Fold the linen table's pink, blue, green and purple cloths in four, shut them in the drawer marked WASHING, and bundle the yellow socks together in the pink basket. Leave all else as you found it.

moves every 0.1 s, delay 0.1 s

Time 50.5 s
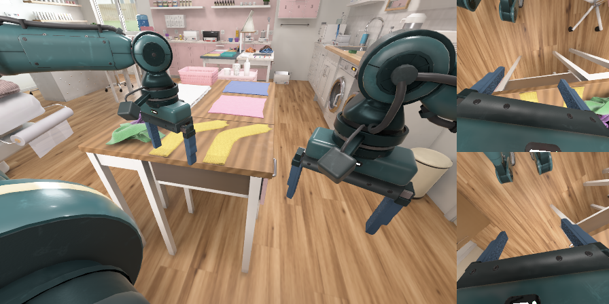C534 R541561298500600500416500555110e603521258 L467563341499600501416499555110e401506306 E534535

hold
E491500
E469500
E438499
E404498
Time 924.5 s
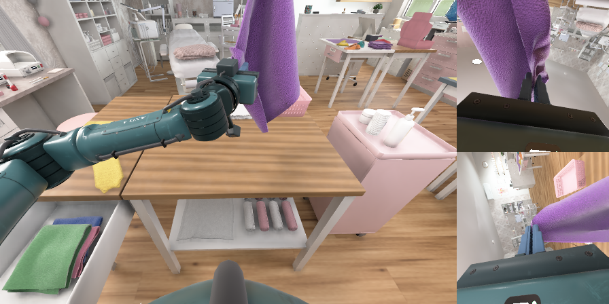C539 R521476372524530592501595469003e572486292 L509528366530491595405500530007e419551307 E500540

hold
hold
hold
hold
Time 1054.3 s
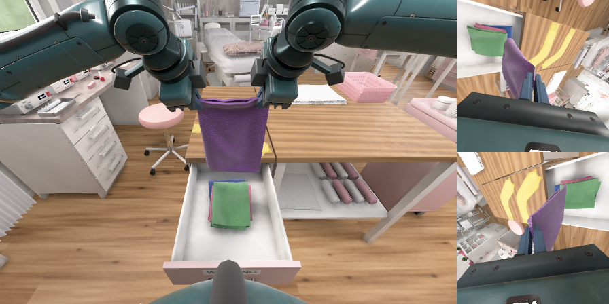C539 R518547348486579560501560420005e598508295 L482547348514579560498439580006e404526300 E500540

R500521474496500500500 L500522473496500501500
R500521473496501500500e505502498 L501522474496500500500
R500521473496501500500e505501498 L501521474496500500500
R500521473496500500500e504503499 L500521474496501500500
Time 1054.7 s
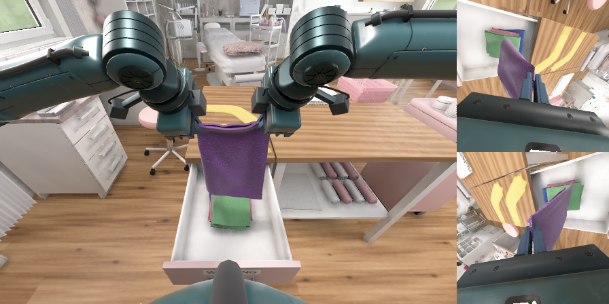C539 R518555336486582556501556417005e600509294 L483556336514582556499443582005e402529299 E500540

R500522473496500500500e504505500 L501521473496501500500
R500521474497500501500e503505500 L501521474496500500500
R500521473497500500500 L501522474496500501500
R500520474496500500500 L500521475496500501500
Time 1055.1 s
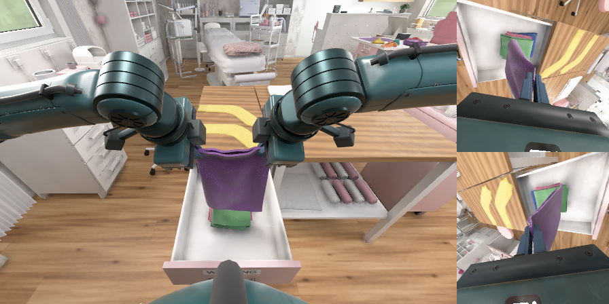C539 R518564325486584552500553415005e601511294 L483566325514584552499447585005e402533299 E500540

R500517479 L500517479
R500511486498500500500 L501511486498500500500
R500505493 L501506493
R500502498499500500500
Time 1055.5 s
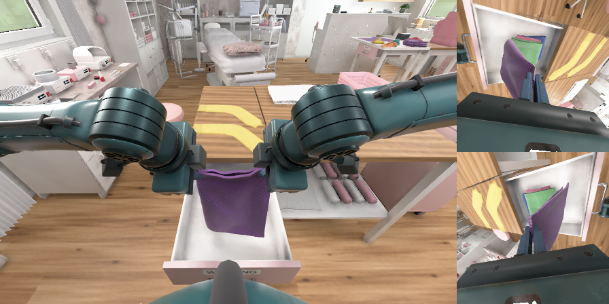C539 R519570318486586550500550414005e601512295 L484571319514586550499450586005e402535300 E500540

hold
hold
hold
hold
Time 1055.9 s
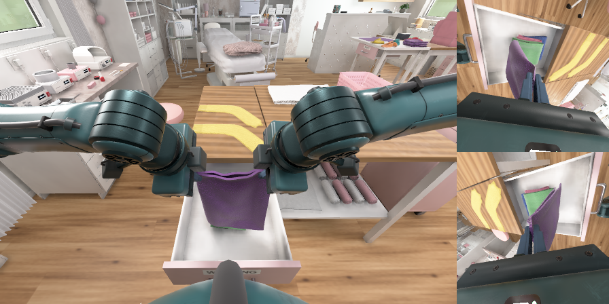C539 R519570318486586549500550413005e601513295 L484571319514586550500450587005e402535300 E500540

hold
hold
hold
hold
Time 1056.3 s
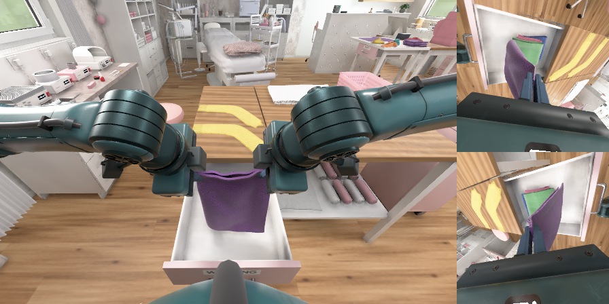C539 R519570318486586549500550413005e601513295 L484571319514586550499450587005e402535300 E500540

hold
hold
hold
hold
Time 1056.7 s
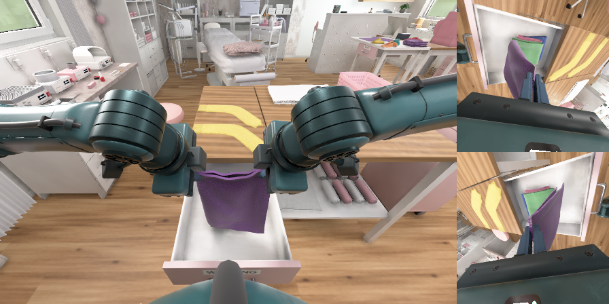C539 R519570318486586549500550413005e601513295 L484571319514586550499450587005e402535300 E500540

hold
hold
hold
hold
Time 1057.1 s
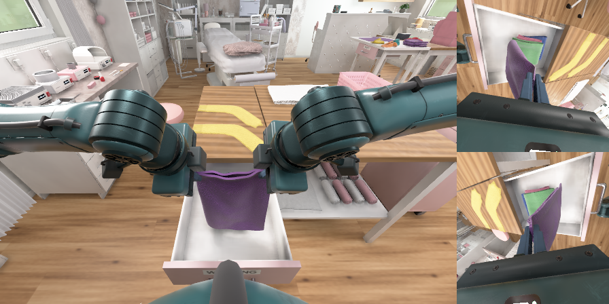C539 R519570318486586549500550413005e601513295 L484571319514586550499450587005e402535300 E500540

hold
hold
hold
hold
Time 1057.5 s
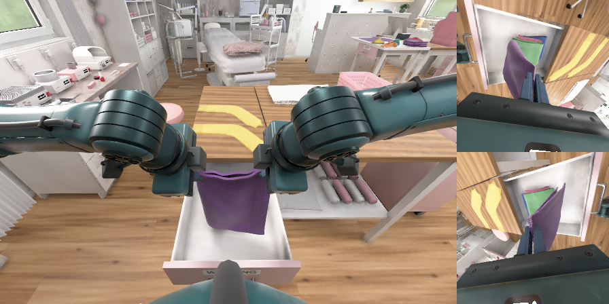C539 R519570318486586549500550413005e601513295 L484571319514586550500450587005e402535300 E500540

hold
hold
hold
hold
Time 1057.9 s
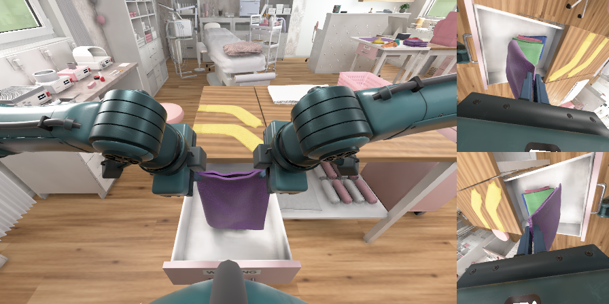C539 R519570318486586549500550413005e601513295 L484571319514586550500450587005e402535300 E500540

hold
hold
hold
hold
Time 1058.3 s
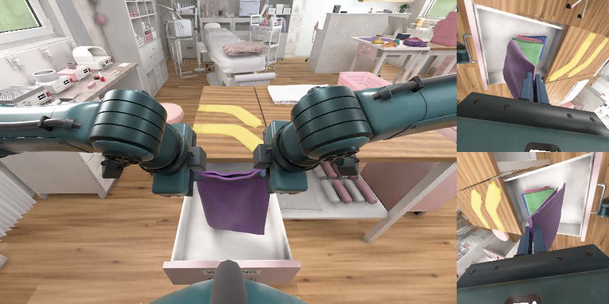C539 R519570318486586549500550413005e601513295 L484571319514586550500450587005e402535300 E500540

hold
hold
hold
hold
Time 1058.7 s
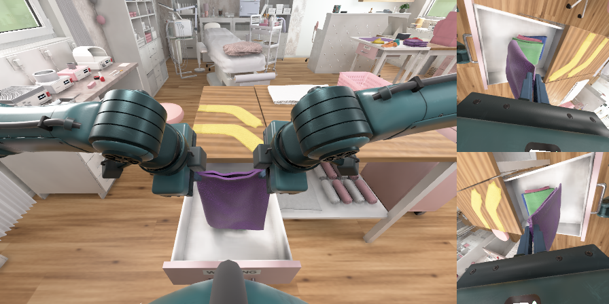C539 R519570318486586549500550413005e601513295 L484571319514586550500450587005e402535300 E500540

hold
hold
hold
R501521546e500500501 L502520546e498511499
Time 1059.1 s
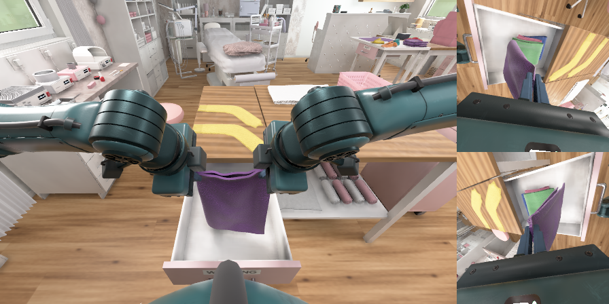C539 R519570318486586549500550413005e601513295 L484571319514586550500450587005e402535300 E500540

R502542591e493532516 L503541592499500499500e502524502
R504565602e487551525 L500564603e509534505
R504582583e479553524 L500579585e517539506
R503568553 L499568553e515533504
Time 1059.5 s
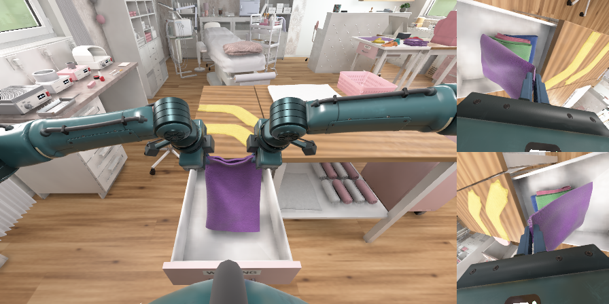C539 R518594355486586548500549413005e595529303 L484595355514587548500452588005e406548301 E500540

R502541525 L499542526502500500500e508520501
R501517508501500499500 L500516508
L500505501
hold
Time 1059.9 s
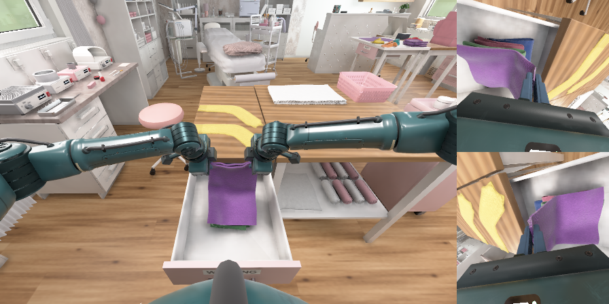C539 R519605362486586550500550413005e592535306 L484606362514586550500450587005e409553302 E500540

hold
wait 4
R500505499 L501504500
R500510499 L501509500
R501516498501500500500 L501515498501500500500
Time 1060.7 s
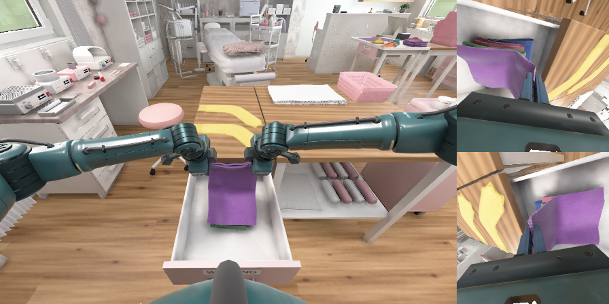C539 R519607362486586549500550413005e592536306 L484608362514586549500450587005e409554302 E500540

R501519496 L500518496
R500518493501499501500 L500518493501499500500
R500517489 L500517490
R500514486 L500513485
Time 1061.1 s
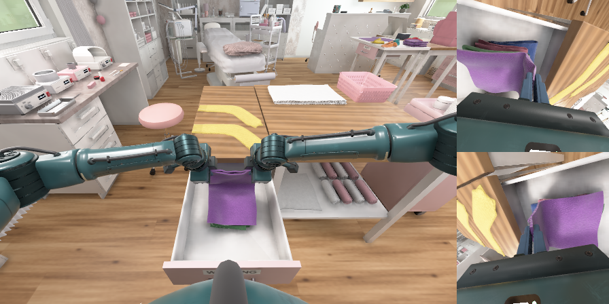C539 R519614359485585551500551414005e592541305 L484615360513585551499449586005e409558301 E500540

R500511484 L499511482
R500509482 L499509481
R500509482 L500510481
R500510483 L500510482
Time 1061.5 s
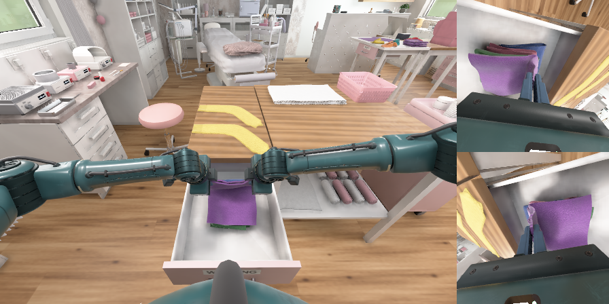C539 R519619352485585551500551414005e594544304 L484620353514585551499449586005e407561298 E500540

R500511484e501505499 L500511483
R500513484e498506500 L500513484
R500514485 L500514484
R499514485 L499515484
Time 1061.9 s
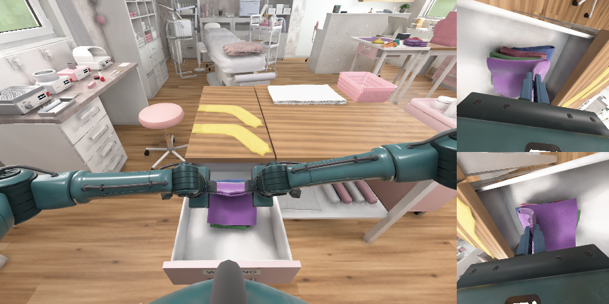C539 R519624346485585551500551414005e595546304 L484625345514585551499448586005e405564296 E500540

R500514486 L499514485
R500515485 L500514485e499505497
R500514486 L500513485
R500511489 L500511488
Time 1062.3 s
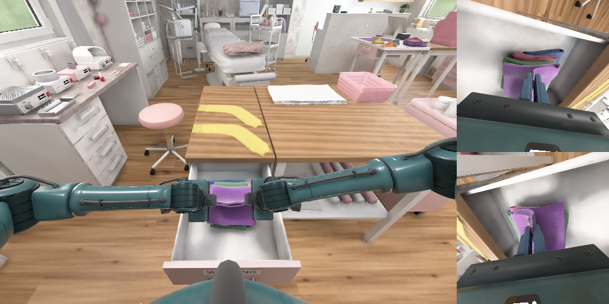C539 R519630339485585551500551414005e595551303 L484631339514585551499448586005e405567295 E500540

R500508492 L500508492
R500504496 L500504496
hold
hold
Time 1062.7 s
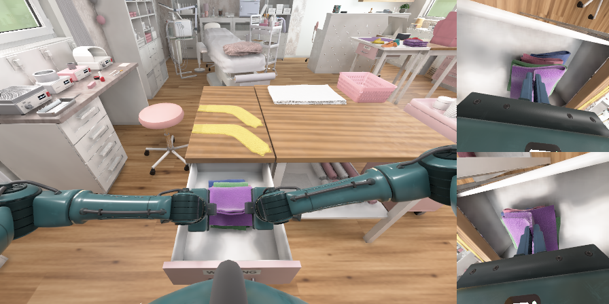C539 R519633337485585551500551414005e595553303 L484634336514585551499449586005e405569294 E500540

hold
hold
R500502498501500499523 L500502499500500500523
R500503497 L500504498
hold
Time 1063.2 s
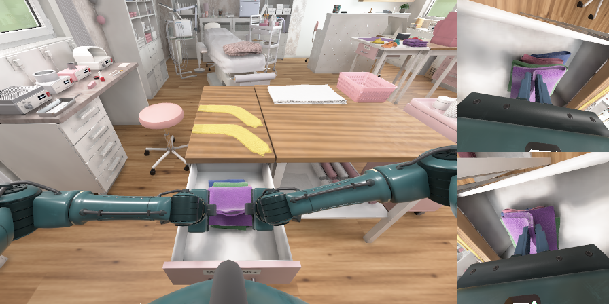C539 R519633336486585551501552415021e594554303 L484634335514585551500449586019e405569294 E500540

R500501500500501500500
L500500500
hold
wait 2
R499496494 L500497494
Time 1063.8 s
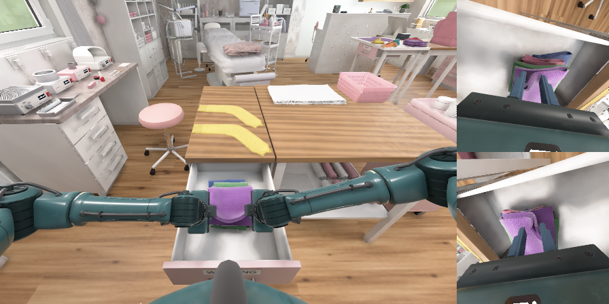C539 R519634336486585552500552415028e594554303 L484635335514585551500449586028e405569294 E500540

R499491488 L500492488
R500485483499499500500 L499486482
R500481481 L499480481
R502477482e507486499 L497476483
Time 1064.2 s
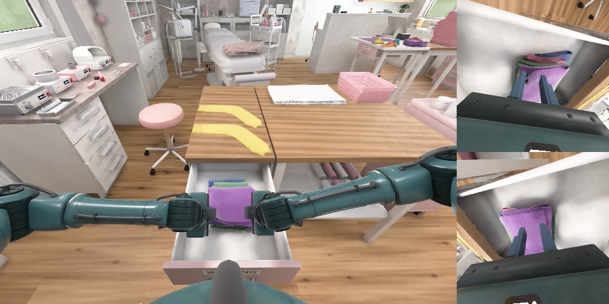C539 R519629330486585551501551414028e596552302 L484630329514585551499449586028e403568293 E500540

R505474486 L494474486500501501500
R508473490 L492474489
R510473492 L490473492
R511473494 L489473494
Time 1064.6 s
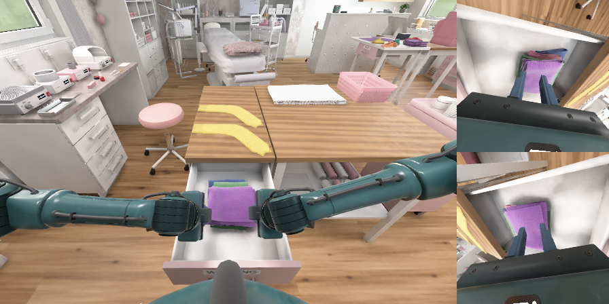C539 R522618325486585551501551414028e601545300 L481619324514585551500448586028e398563292 E500540

R510472496 L488473496
R510473497 L487473497e486481495
R511474497 L485474497e485481493
R512474498 L484474498e484482491
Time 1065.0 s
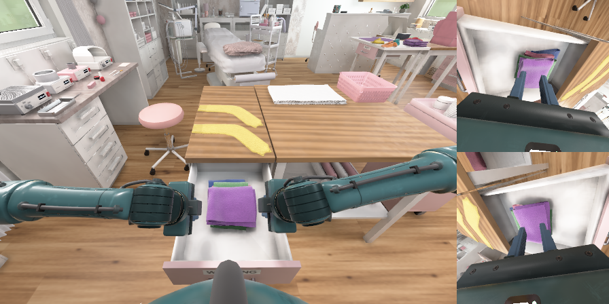C539 R526606323486585551501551414028e607538296 L476608322514585551500449586028e392556289 E500540

R512476499 L484476499e485483490
R510481499500501501500 L487480500
R506487500 L491487500
R503493500500500500500 L495494500
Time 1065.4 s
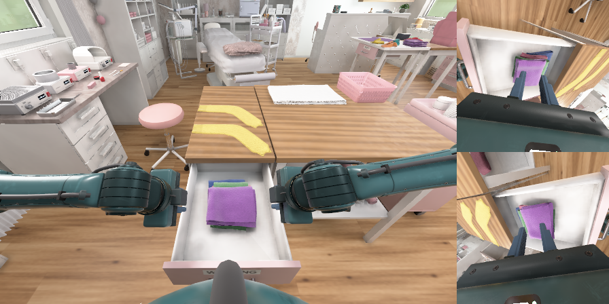C539 R531597322486585551500551414028e612533291 L470598322514585551500449586028e387550285 E500540

hold
hold
hold
R497505497498500500472
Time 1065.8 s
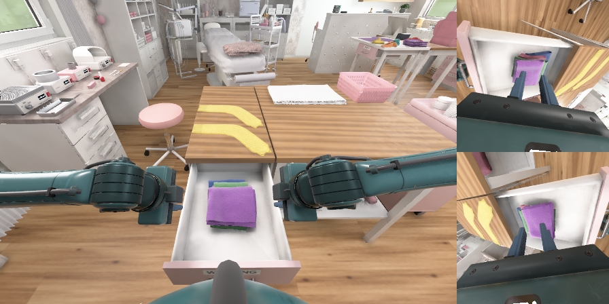C539 R531596322486585551501551414028e613532291 L469597321514585551500449586028e387550285 E500540

R493509492495500500500
R488513486493500500500e486501512
R485516482491501499500
R484517480490501499500
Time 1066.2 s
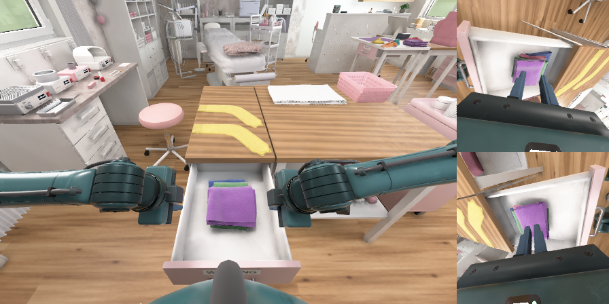C539 R527601317487590542500543410000e607533296 L469597321514585551500449586028e387550285 E500540

R485517479490500500500
R485516479491500500500
R485516479491500500500
R485515477490500499500
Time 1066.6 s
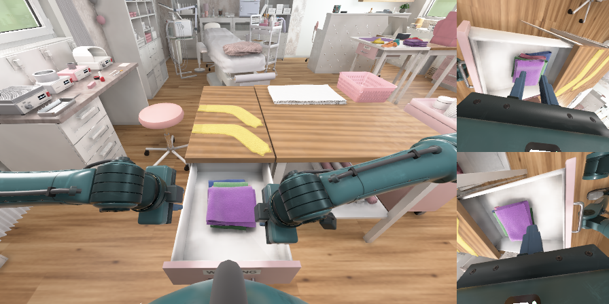C539 R521608308488595529500530405000e600537301 L469597321514585551500449586028e387550285 E500540

R486513476490500498500
R487511476491501498500
R487510475492501498500
R487510474492501497500
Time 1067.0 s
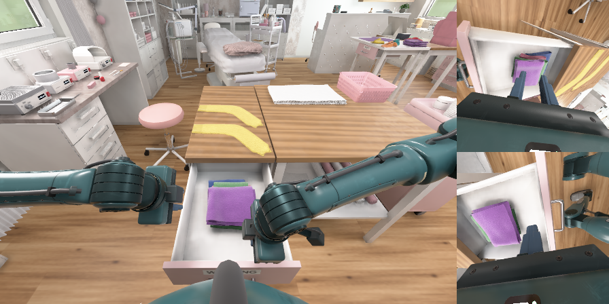C539 R515613297491598517500517401000e591542306 L469597321514585551500449586028e387550285 E500540

R487510475492500497500e476506510
R488513477492500497500e475508508
R488516479492500496500e477514507
R489520483494500497500e479519504
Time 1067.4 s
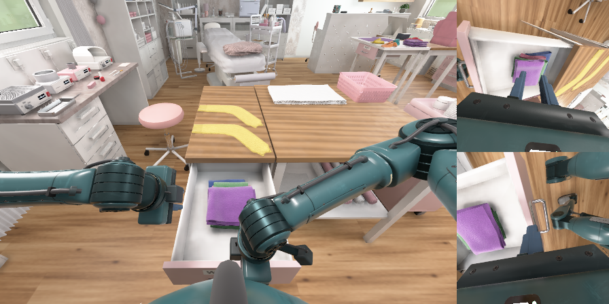C539 R510619287496600505500505400000e581546310 L469597321514585551500449586028e387550285 E500540

R491523489497500498500e483518502
R494526494e488517500
R497527498501500500500e492516499
R500522501502500500500
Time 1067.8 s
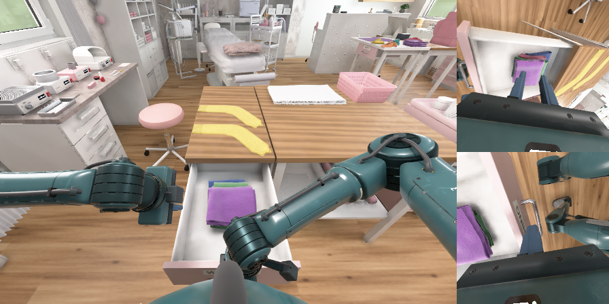C539 R507629284498600503500503400000e575554310 L469597321514585551500449586028e387550285 E500540

R501515501503500500500
R500508501
hold
hold
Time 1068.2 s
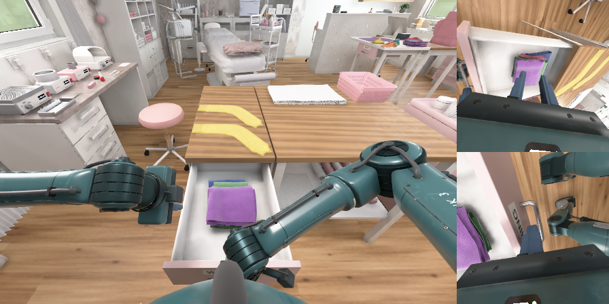C539 R507633284498600505500505400000e574556310 L469597321514585551500449586028e387550285 E500540

hold
hold
hold
R500499500
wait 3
R501500505501500500500
R501500510503500501500
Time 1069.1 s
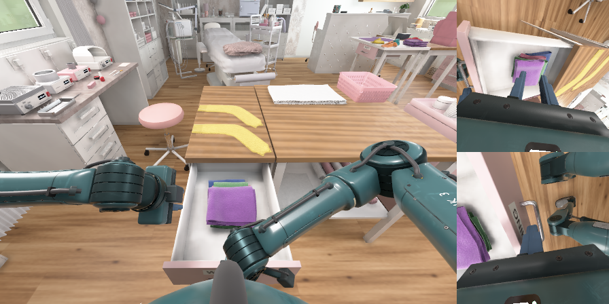C539 R507633285498600505500505400000e575556310 L469597321514585551500449586028e387550285 E500540

R500501516505500501500
R500501519506500501500
R500501523508500502500
R500501524508500502500
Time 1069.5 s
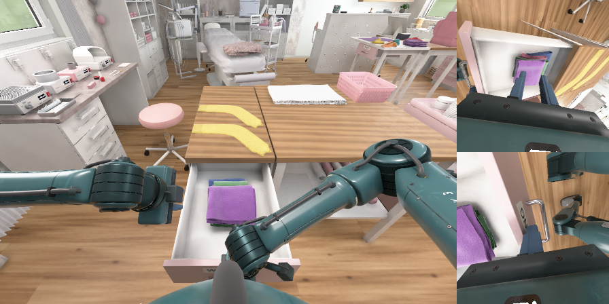C539 R507633291497599513500513401000e576555310 L469597321514585551500449586028e387550285 E500540

R501501524508500501500
R501501525508500501500
R501501524508500501500
R501501524508500501500
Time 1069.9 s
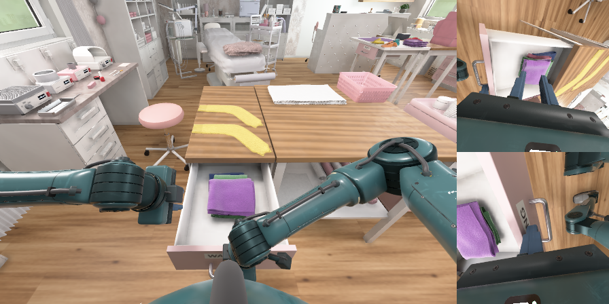C539 R507634300494597523500523403000e578554309 L469597321514585551500449586028e387550285 E500540

R501501524508499501500
R502502524508499501500e502496500
R502502524508500501500
R502502524508500500500
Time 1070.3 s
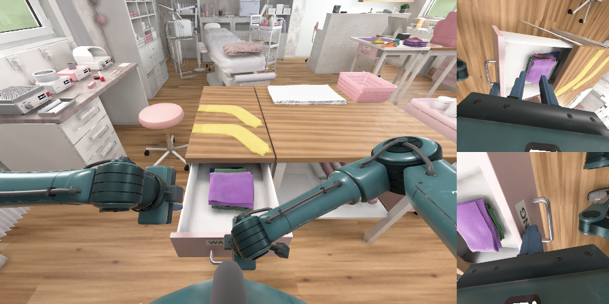C539 R507634309491594534501534406000e579553309 L469597321514585551500449586028e387550285 E500540

R502502524508500500500
R502502524509500501500
R502502524509500501500
R502502523508500500500
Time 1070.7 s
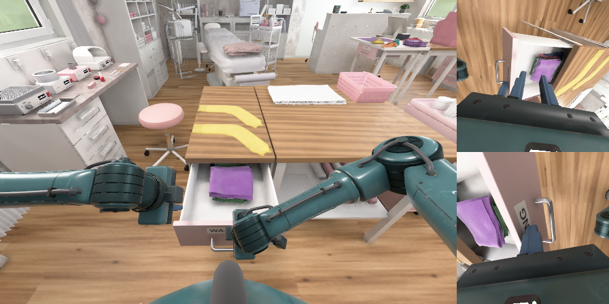C539 R507635318489589544501545411000e579554309 L469597321514585551500449586028e387550285 E500540

R502502524508500500500
R502503524508500501500
R502503524509500501500e498502500
R502503523509500500500
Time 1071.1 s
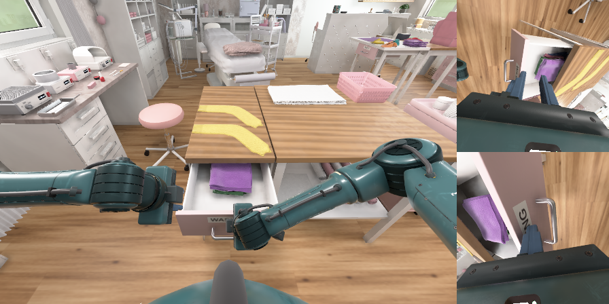C539 R507635328488583554500555416000e579554309 L469597321514585551500449586028e387550285 E500540

R502502523508499500500
R502502522508499501500
R502502518507500501500
R502502513505501500500
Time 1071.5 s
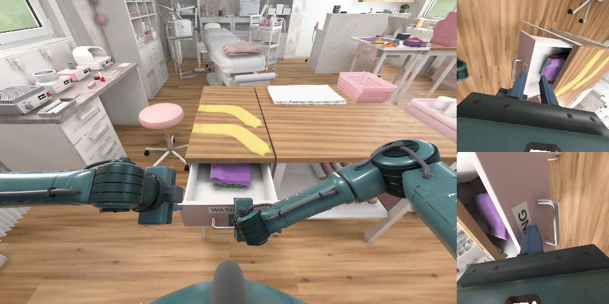C539 R507635336486576564501564423000e579556309 L469597321514585551500449586028e387550285 E500540

R502502508
hold
R502502502500500500500
hold
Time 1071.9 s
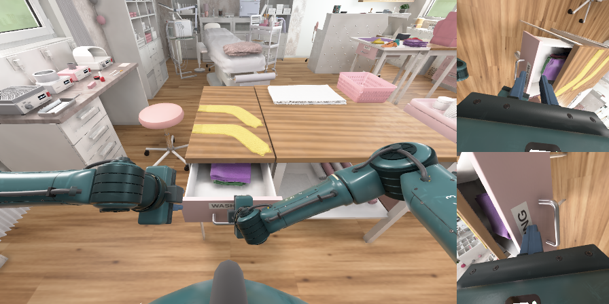C539 R507636338486574566500567425000e579556308 L469597321514585551500449586028e387550285 E500540

hold
R502502507501501500500
R502502512502501500500
R502502518503500500500
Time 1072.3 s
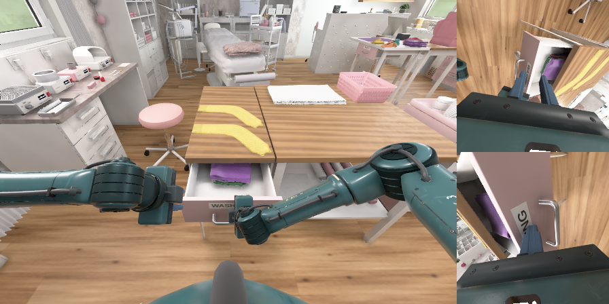C539 R507636340485573567500567426000e579557308 L469597322514585551500449586028e387550285 E500540

R503502521504500499500
R503502523504500499500e496500501
R503502524504500500500e496500501
R503502524504500500500e496501501
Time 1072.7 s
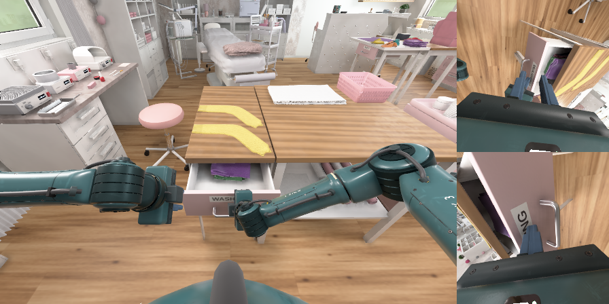C539 R507636348485569570501571430000e578557309 L469597322514585551500449586028e387550285 E500540

R503502523505501500500e495502501
R502502523505501500500e496503500
R503502523504500500500
R503502523504500500500
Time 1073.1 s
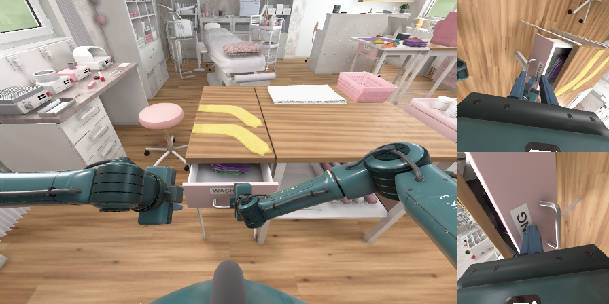C539 R507636357484565575500576435000e577558309 L469597321514585551500449586028e387550285 E500540

R503502523504500500500
R503502523504501500500
R503502523505500500500
R503502523505500500500
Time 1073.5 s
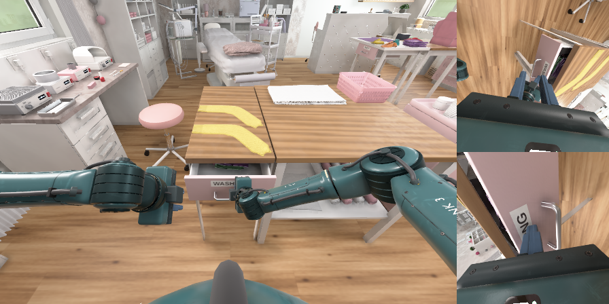C539 R507637366483560578500579439000e575560309 L469597321514585551500449586028e387550285 E500540

R502502523504500500500e492503501
R502502523504501500500
R503502522504501500500
R503502518503500500500
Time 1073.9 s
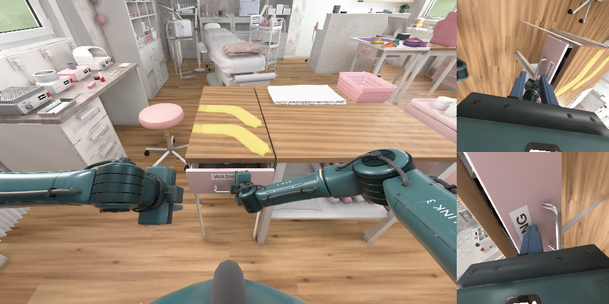C539 R507637375483555582500583444000e572561309 L469597321514585551500449586028e387550285 E500540

R502501513503500499500
R502501507
hold
R502501502
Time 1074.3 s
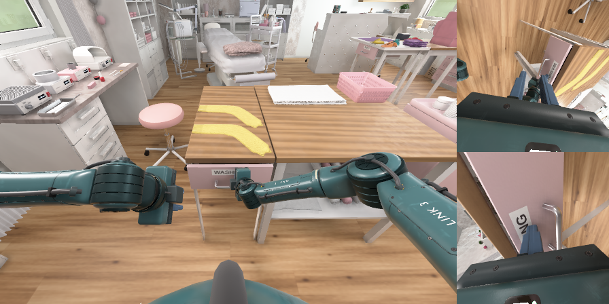C539 R507637379483552584501585447000e571562308 L469597321514585551500449586028e387550285 E500540

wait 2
R502501503
R502501504
R502501506
R502501507
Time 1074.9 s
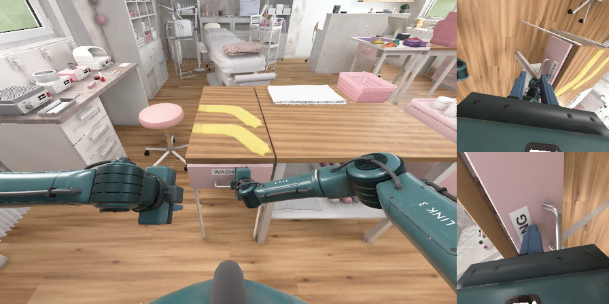C539 R507637380483552584501585447000e571562309 L469597321514585551500449586028e387550285 E500540

R502501507
R502501507
R502501507
R502501508
